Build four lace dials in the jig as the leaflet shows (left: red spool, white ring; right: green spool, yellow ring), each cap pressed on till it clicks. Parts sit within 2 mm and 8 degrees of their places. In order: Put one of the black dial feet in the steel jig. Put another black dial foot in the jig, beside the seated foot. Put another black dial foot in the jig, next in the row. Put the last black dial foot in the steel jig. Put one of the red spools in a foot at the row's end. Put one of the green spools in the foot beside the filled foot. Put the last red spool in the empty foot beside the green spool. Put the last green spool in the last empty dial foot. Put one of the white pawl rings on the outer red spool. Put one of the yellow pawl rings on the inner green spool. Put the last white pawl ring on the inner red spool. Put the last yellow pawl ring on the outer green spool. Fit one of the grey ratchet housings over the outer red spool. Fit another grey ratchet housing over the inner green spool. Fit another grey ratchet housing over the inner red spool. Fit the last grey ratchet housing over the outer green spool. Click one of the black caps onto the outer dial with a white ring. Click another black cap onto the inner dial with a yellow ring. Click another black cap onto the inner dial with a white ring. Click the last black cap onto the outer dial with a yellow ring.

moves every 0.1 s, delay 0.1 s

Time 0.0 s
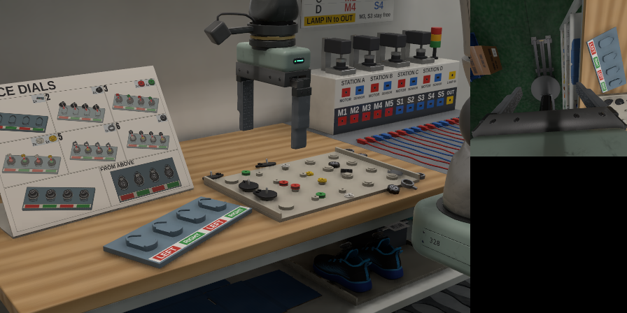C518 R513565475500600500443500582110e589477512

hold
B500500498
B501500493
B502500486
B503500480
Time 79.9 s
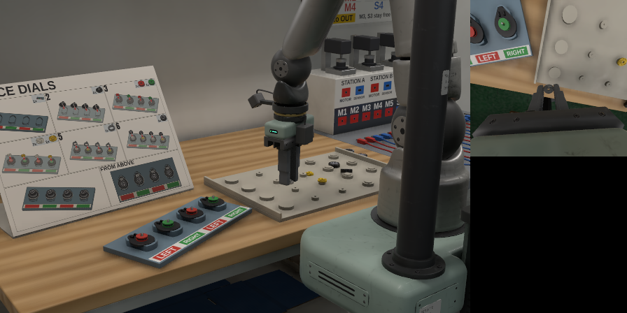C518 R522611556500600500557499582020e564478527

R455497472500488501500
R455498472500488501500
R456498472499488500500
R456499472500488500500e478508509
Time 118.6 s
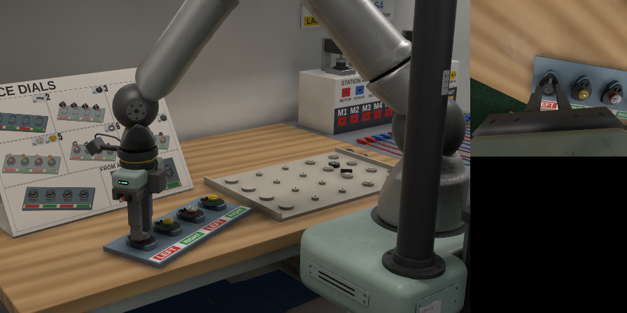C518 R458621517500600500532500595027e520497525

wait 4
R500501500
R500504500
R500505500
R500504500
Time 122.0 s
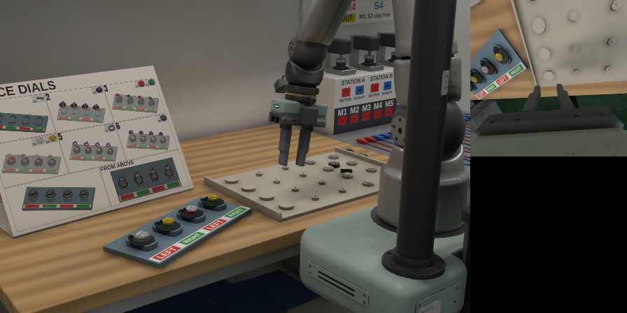C518 R531605569487598485587519545033e569478530

R543501532495514499500
R543501532495513499500
R544501532495513499500
R543502532495514499500
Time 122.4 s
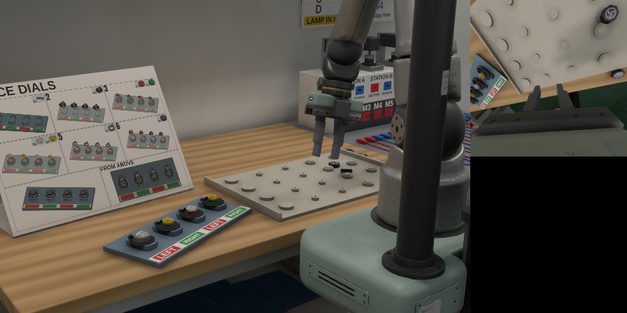C518 R553606585483596479595522522033e574481541

R543503532495514499500
R543504532495513499500
R544504531495513498500
R544505531494513498500
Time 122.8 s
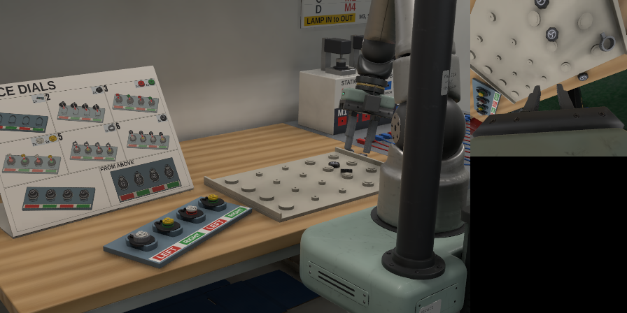C518 R572607599479595476598521500033e579486553

R543507531494513498500
R542509531495513498500
R536511526495511498500
R529514519496509499500
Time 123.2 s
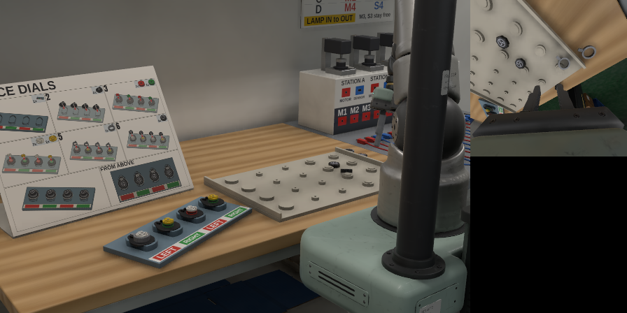C518 R589609611477593472596518481033e584493564

R515516510498506499500
R505515501499503499500
R499511498
R499506498
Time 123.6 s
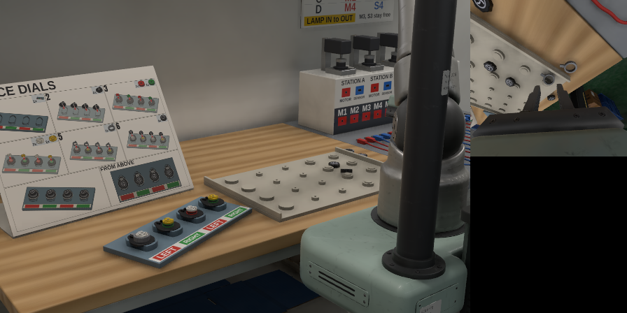C518 R597616616475592470594516471033e587500572

R499502499
hold
hold
hold
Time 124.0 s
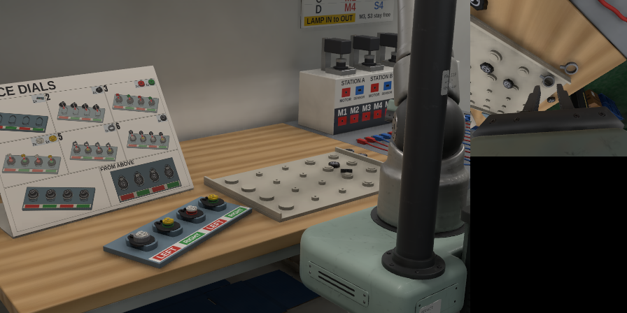C518 R597618615475592470594516471033e587500573

R498506498500497500500
R497513496500495499500
R497514495500496499500
R497512495
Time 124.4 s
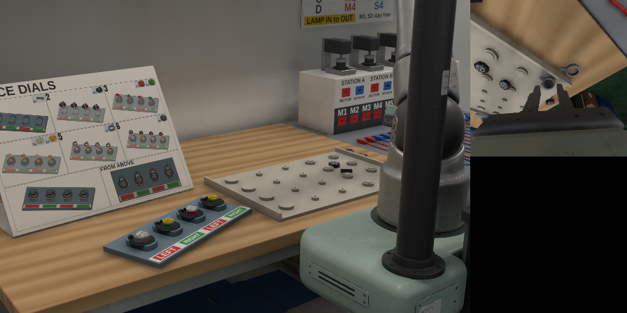C518 R596621614477592469596515475033e587501574

R498509497
R499505499
hold
R500500500
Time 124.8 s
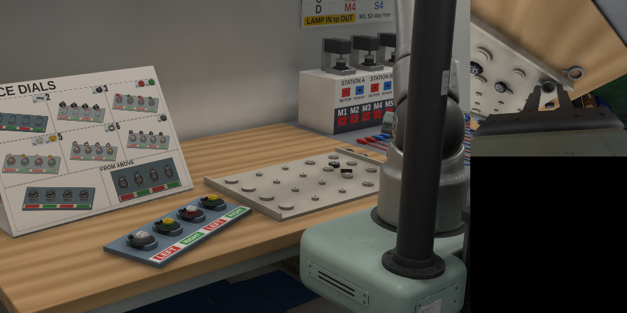C518 R595624613478592469596515476033e587503575

R500500500500500500486
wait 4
R500500500500500500490
hold
hold
R500489501
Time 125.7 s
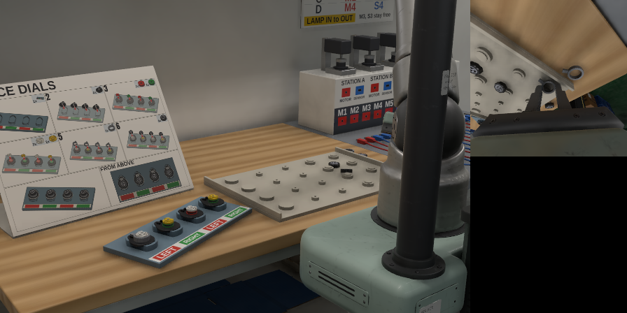C518 R595624613478592469596515476027e587503575

R498478500
R486477492501499499500
R473482484
R464486477502498500500
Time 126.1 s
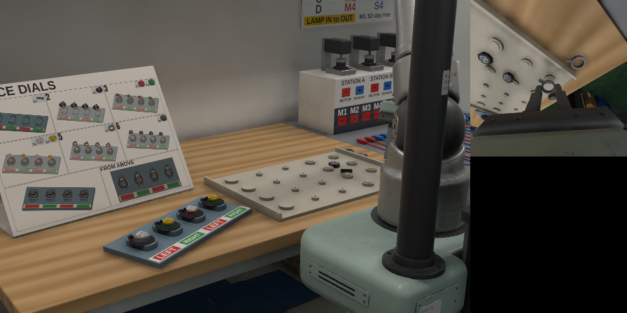C518 R589615610479593470596514477027e583496568

R461489474503497500500
R459491473504497499500
R458493472504497499500
R458494472503496499500
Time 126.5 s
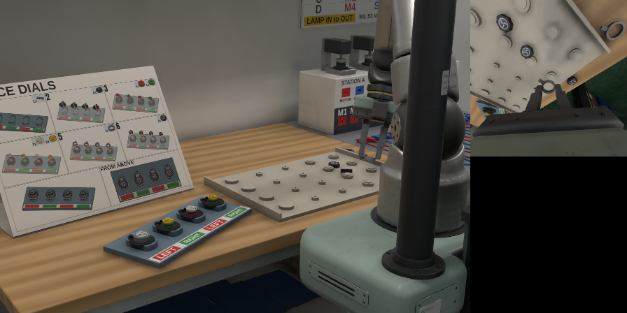C518 R571611598481595474597514482027e576487555

R458494472503496499500
R458495472504496499500
R458496472504496499500
R458497472503496499500
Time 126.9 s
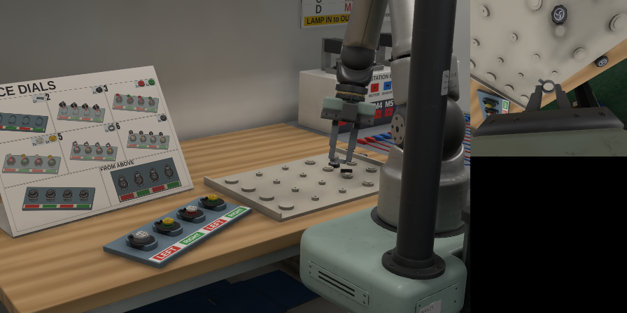C518 R555609587485596478598513489027e571483546

R458497472503496499500
R458497472504496499500
R458498472504496499500
R458499472503496499500
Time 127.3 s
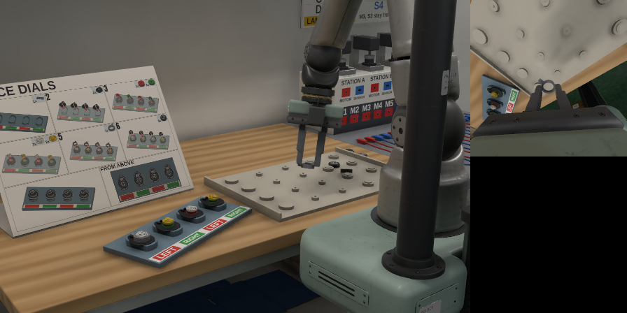C518 R534608574488598483599511496027e566479534

R458499472503496499500
R458499472503496499500
R458499472504496499500
R458500472504496499500
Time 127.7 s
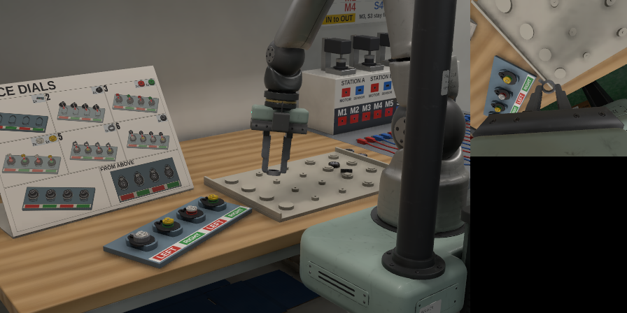C518 R517608563491599487600509502027e562479530

R458500472503496499500
R458501472503496498500
R458501472503496498500
R458502472503496498500
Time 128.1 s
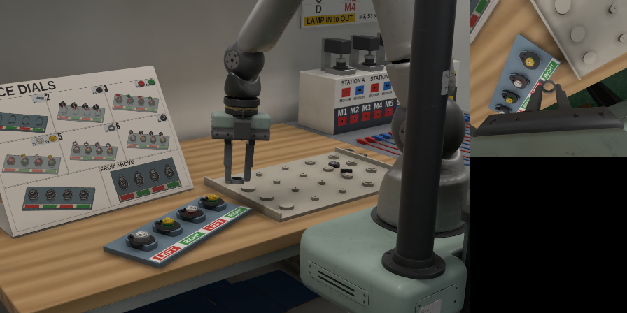C518 R499608551495600492599506509027e554480527

R458503472503496499500
R458505472503496499500
R459506473503496498500
R464508476503497498500
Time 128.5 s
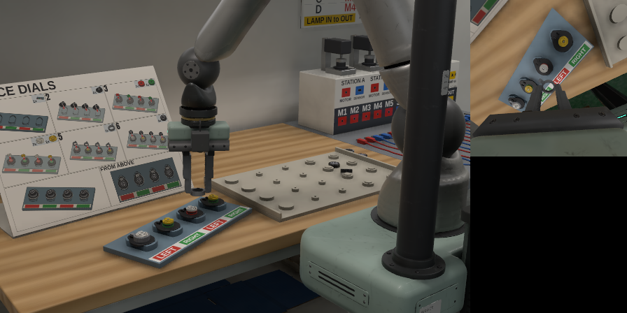C518 R480610538498600497599502515027e542484525

R470510480503497499500
R481513487
R492515494
R498511499
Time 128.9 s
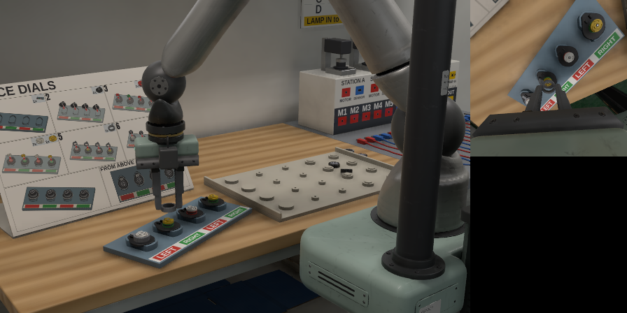C518 R469615531500600500598500518027e530489522

R500506500
hold
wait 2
R500501501
R500502501500501500500
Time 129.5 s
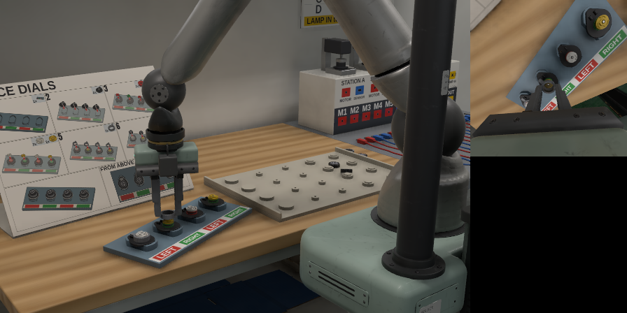C518 R469617531500600500598500518027e528491523

R499504500500502500500e498502504
R500505499
R500505500
R500505500
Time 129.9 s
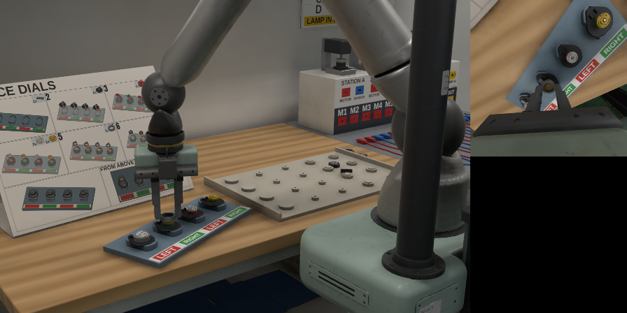C518 R469619531500600500599500517027e527492524

R500506500
R500506500
R500504500
R500503500
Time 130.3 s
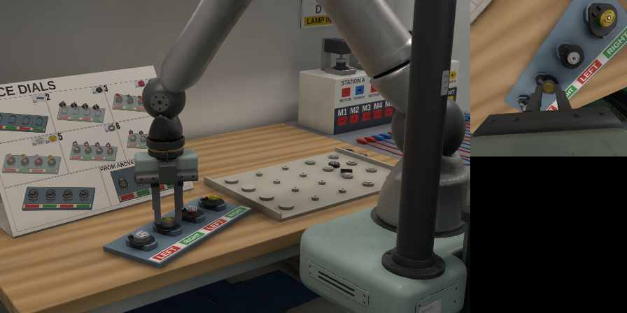C518 R469621531500600500599500517027e525492524

hold
hold
R500501500500500500510
R500499500
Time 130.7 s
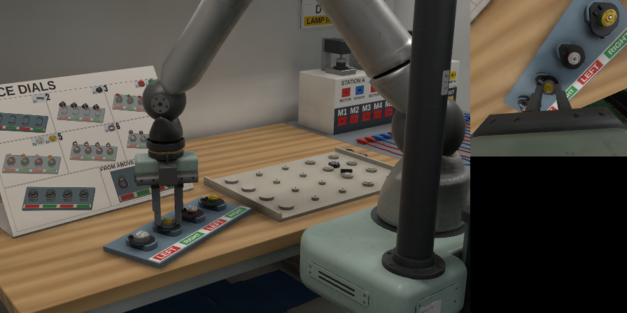C518 R469622531500600500599500517027e525493524

R501489500
R505479502
R517480510500498500500
R529485518500495499500
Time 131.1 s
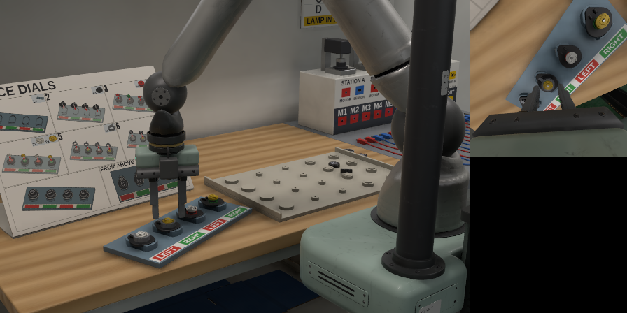C518 R469617532499600500599500517037e529490523

R537490524500492499500
R541493526500490500500
R543494527500488500500
R544495527500487500500
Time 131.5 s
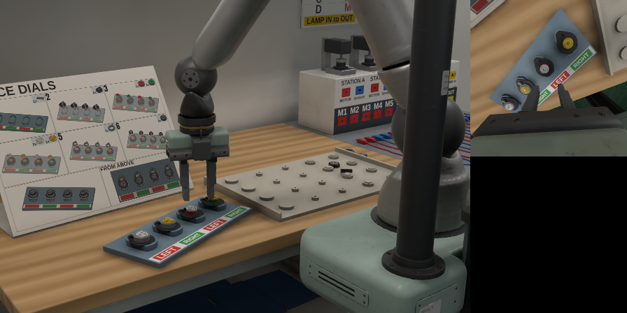C518 R485612541500600500596500528037e541484526

R544497527500487499500
R544497527500487499500
R543497527500487500500
R543498527500487500500
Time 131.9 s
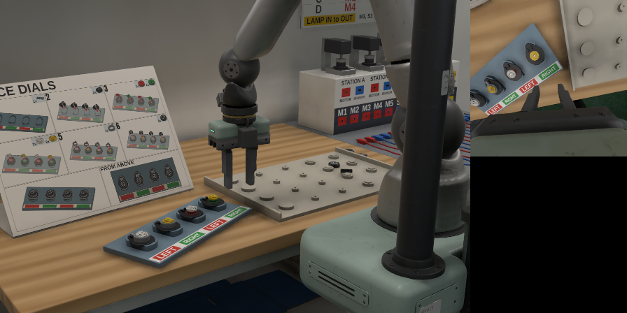C518 R504610553500600500589500546037e554480527

R543499527500487499500
R544499527500487499500
R544499527501487499500
R544499527501486500500
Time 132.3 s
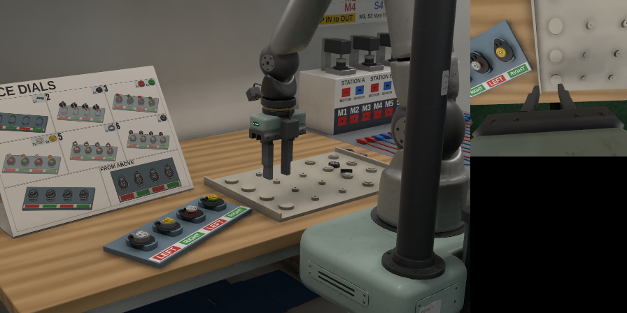C518 R524610565500600500578501563037e563478528

R543500527500486500500
R544500527500487499500
R543501527500487499500
R544501527500487500500
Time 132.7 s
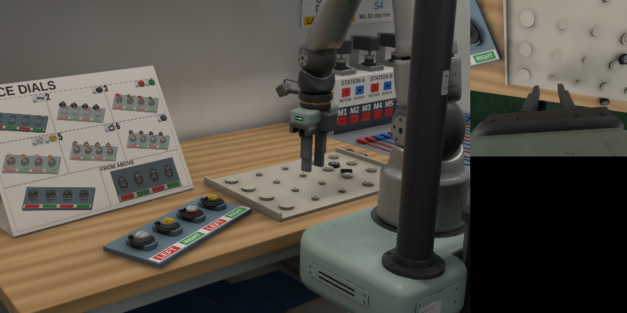C518 R546610578500600500561500579037e570478531

R544501527501486500500
R544501527501486499500
R543502527500487499500
R543503527500487499500
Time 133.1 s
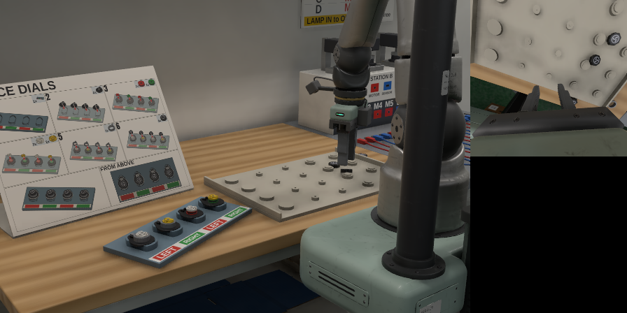C518 R565610589500600500544500590037e576479537

R543503527501487500500
R543503527501487500500
R544504527500486499500
R543505526500486499500
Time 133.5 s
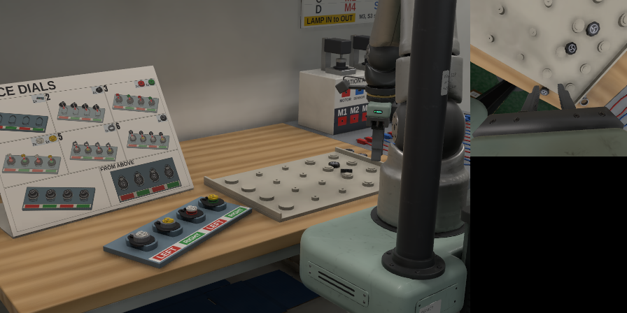C518 R582611600499600500528500596037e581482544

R543506527500487500500
R543507526500487500500
R538510523501489499500
R530511519501491499500
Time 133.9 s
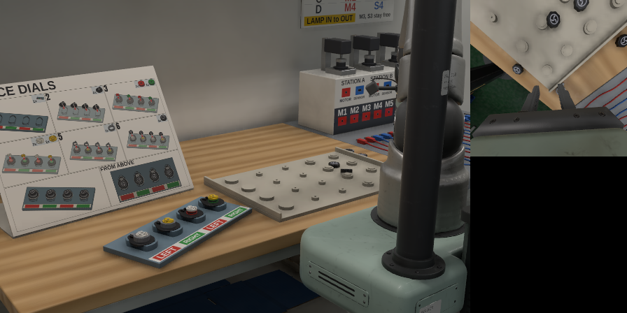C518 R601614611499600499507501600037e591487553

R519513512500494500500
R509514505500497500500
R502511502
R499507501
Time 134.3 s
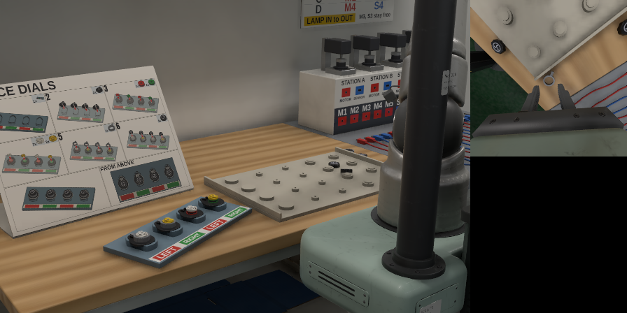C518 R611620617500600499497501600037e597492560

hold
R500500499
hold
hold
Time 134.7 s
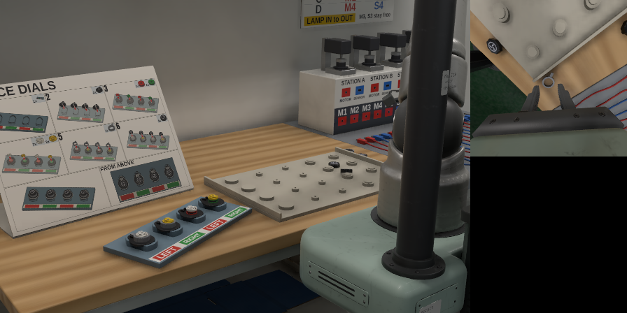C518 R610621617500600500497500600037e597493561

R500507500500498500500
R500515500500497500500
R500516500500498500500
R500513500
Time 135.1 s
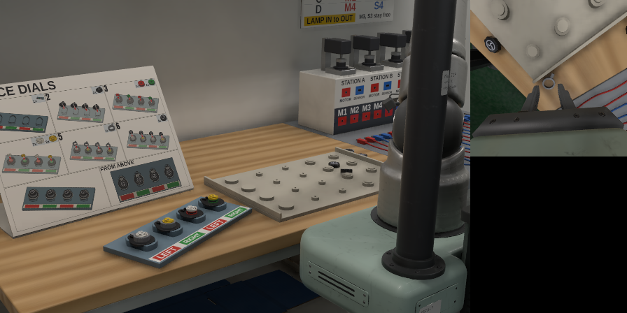C518 R610625617500600500495500600037e598495563

R500509500
R500506501
R500502500
hold
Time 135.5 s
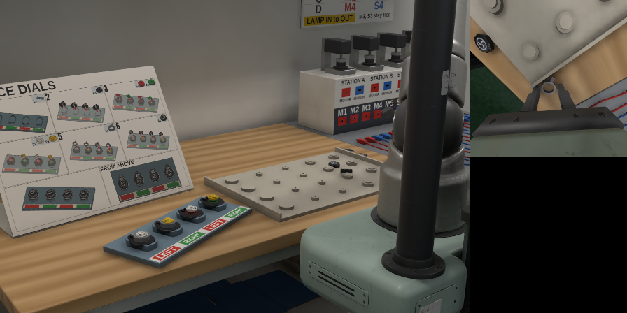C518 R610629617500600500494500600037e599497566

R500500500500500500482
hold
hold
hold
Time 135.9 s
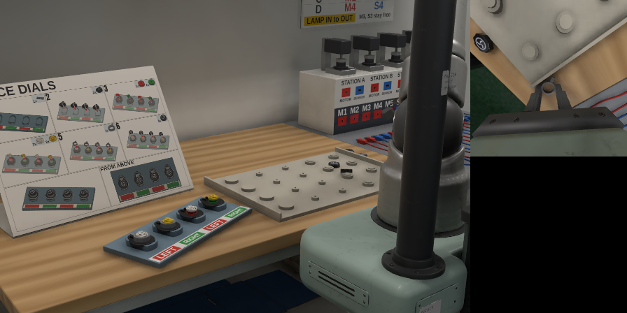C518 R610629617500600500494500600028e599497566

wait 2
R500488500
R498477499
R490472494
R479473489
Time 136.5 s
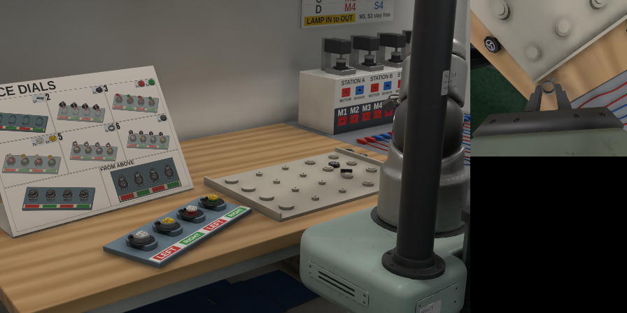C518 R610622617500600500494500600028e598494562

R468476483500501500500
R461482478
R457487476500501500500
R456489476500502500500
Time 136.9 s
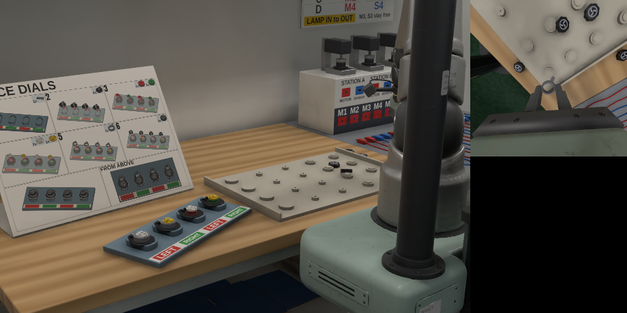C518 R595613609500600500495500600028e589486552

R455491476
R455492476499502501500
R456493476
R456494476500502500500
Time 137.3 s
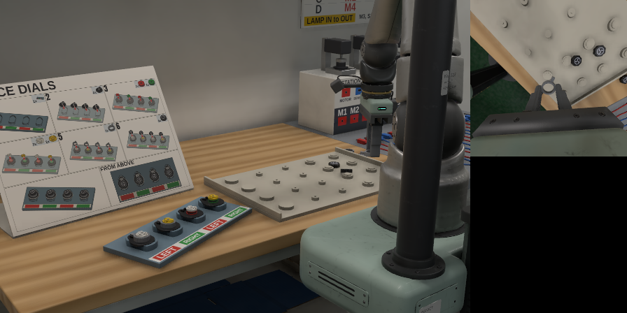C518 R575609598500600500498500600028e581481542

R455495476
R455496476500501501500
R455497475499502501500
R455497476
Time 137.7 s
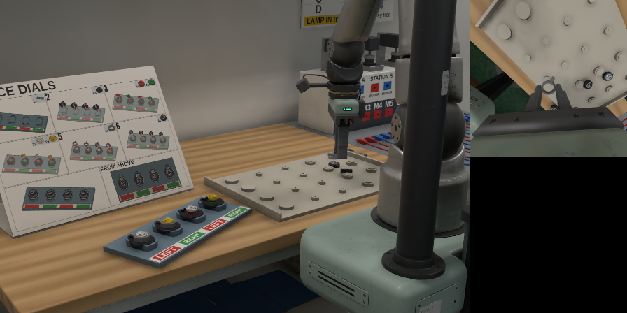C518 R555607588500600501500499600028e575478534

R455498476500501500500
R455498476500502500500
R455498475
R455499475499501501500
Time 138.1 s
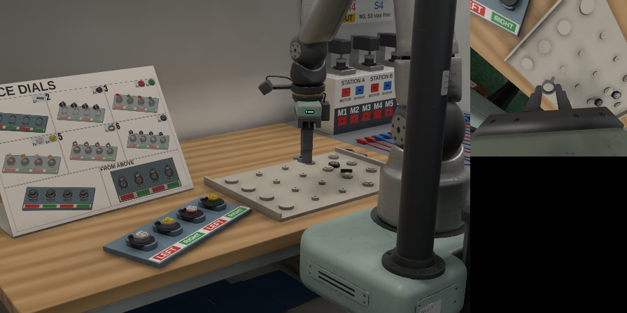C518 R532606576501600501503499600028e568478530

R455500476500502501500
R455501476
R455502476500501500500
R455502475499502500500
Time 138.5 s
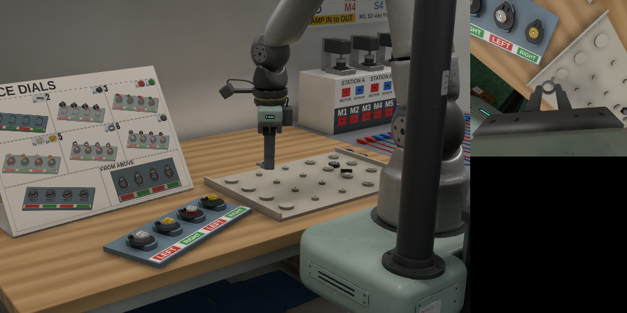C518 R512606565501600501506499600028e561479531

R455503476
R455504476500501501500
R455507476500502501500
R456509476
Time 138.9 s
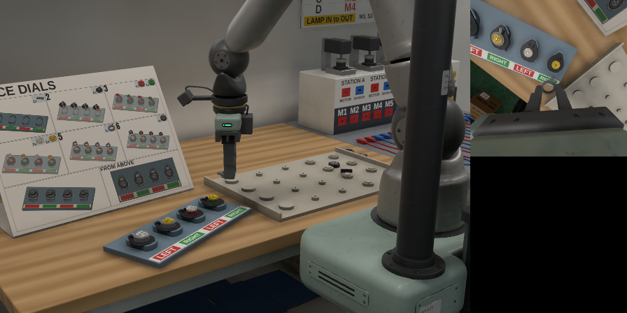C518 R495608556500600500508500600028e553481533

R462513480500501501500
R471517484500501501500
R484518491500501500500
R494516497
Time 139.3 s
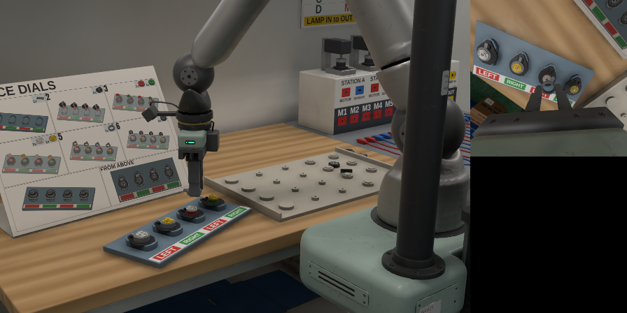C518 R479615547500600500510500600028e538488536

R500511500
R501507501
hold
hold
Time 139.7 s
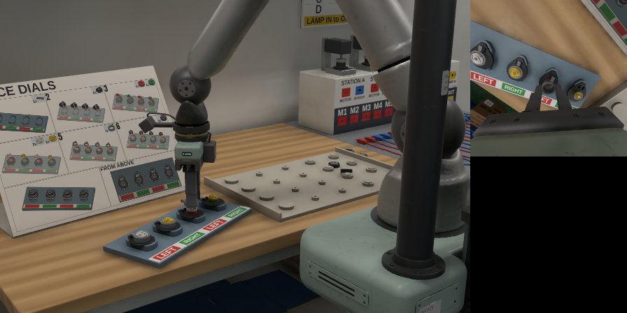C518 R479618547500600500510500599028e536490537

hold
R500501500
R500502500
R500504499
R500505499
R500505500
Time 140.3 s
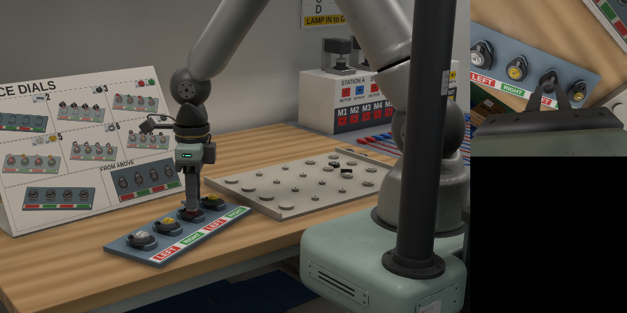C518 R479619547500600500510500599028e535490537

R500505501
R500506500
R500506500
R500504500
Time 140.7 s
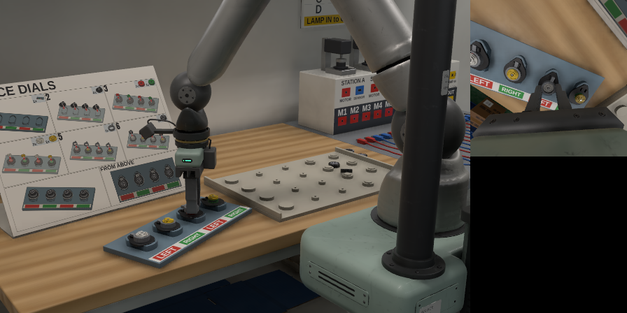C518 R479622547500600500510500599028e534491538

R500502500
hold
hold
R500501500500500500510
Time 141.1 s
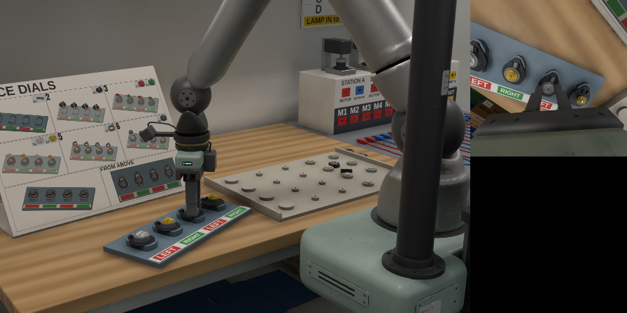C518 R479623547500600500510500599028e533492538

R500500500500500500509
hold
hold
R500494501
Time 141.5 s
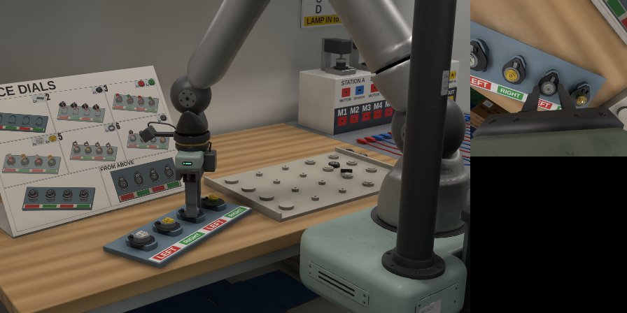C518 R480623547500600500510500599037e533492538

R501484502
R507479508
R516481520
R524486531
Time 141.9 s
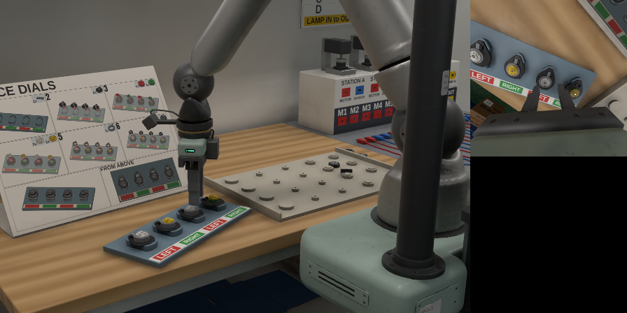C518 R482616550500600500510500600037e537489537

R529490537
R532493539
R532494540500501500500
R532495540
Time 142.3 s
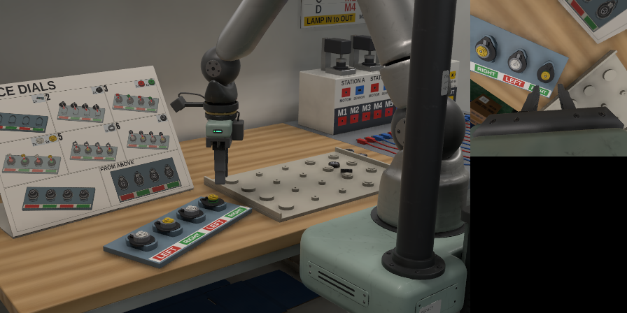C518 R495612566500600500510500599037e548486540

R532496540
R532496540
R531497540
R531498540
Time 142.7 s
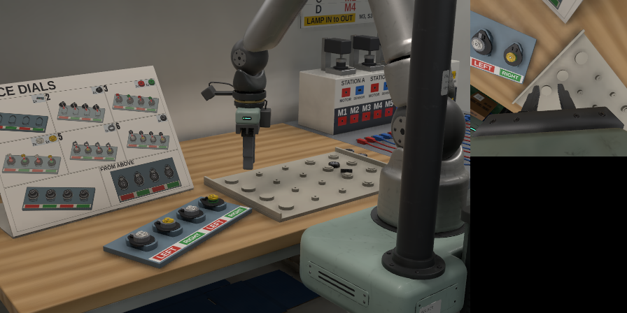C518 R509610584500600500511500599037e556485544

R532499540
R532499540500501500500
R532499540e516506517
R532499540e516507518
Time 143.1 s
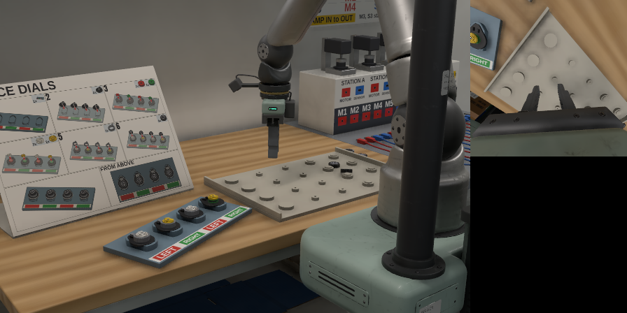C518 R523609601500600500512500599037e562486550

R532500540e514508518
R531501540e513509518
R532501540e513510519
R532501540501501500500e513511519
